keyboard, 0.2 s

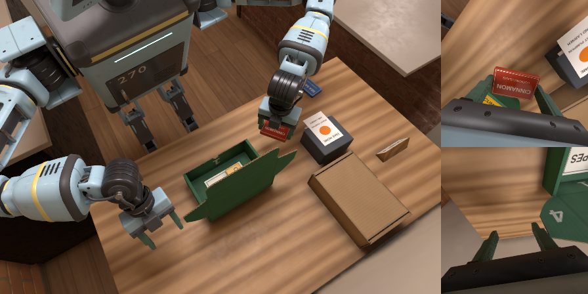R -180 711 141, 25 91 -33, 80 0 60, 70. L 128 766 467, 0 100 1, 91 1 -42, 84. Base. Camera 1668, -5 88 47, 100 6 0

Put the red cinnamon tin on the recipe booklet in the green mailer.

L> a44 f1 s38 e8 x6
